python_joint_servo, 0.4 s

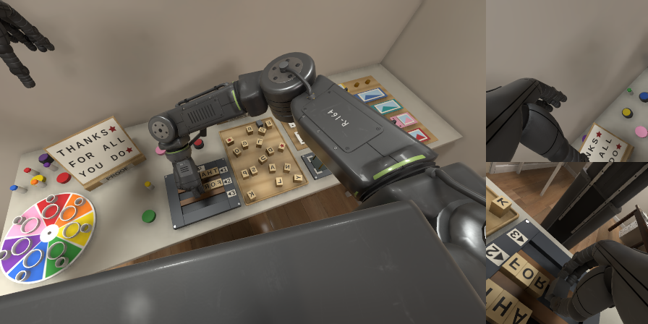R joints 84 -4 -113 75 125 -81 -117, 348 75 56, 0 0 -100, -99 -13 0, 22, tips 12 22 104, 20 56 105, 5 57 105, -8 36 47, -18 35 43. L joints 148 62 -124 117 92 -72 52, 482 260 393, 0 0 -100, -100 0 0, 81, tips 13 10 103, 18 -89 104, 3 -90 105, -11 -90 102, -24 -88 86. Torso joints 736. Base. Head -13 61. Camera 117 -12 587, 47 -11 -88, -22 -98 0
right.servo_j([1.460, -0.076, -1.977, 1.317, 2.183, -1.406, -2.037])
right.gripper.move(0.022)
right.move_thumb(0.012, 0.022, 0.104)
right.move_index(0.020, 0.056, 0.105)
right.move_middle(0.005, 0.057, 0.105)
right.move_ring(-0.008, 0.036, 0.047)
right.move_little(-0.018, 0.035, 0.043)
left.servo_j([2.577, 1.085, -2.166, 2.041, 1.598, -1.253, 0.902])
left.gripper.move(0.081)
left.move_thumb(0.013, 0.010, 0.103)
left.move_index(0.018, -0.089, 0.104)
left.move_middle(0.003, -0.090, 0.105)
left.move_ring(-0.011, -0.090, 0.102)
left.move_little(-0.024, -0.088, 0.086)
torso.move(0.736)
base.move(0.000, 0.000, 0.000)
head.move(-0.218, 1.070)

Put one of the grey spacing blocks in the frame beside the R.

right.servo_j([1.442, -0.078, -1.982, 1.302, 2.176, -1.394, -2.032])
right.gripper.move(0.007)
right.move_thumb(0.013, 0.033, 0.101)
right.move_index(0.019, 0.051, 0.104)
right.move_middle(0.005, 0.051, 0.103)
right.move_ring(-0.008, 0.035, 0.048)
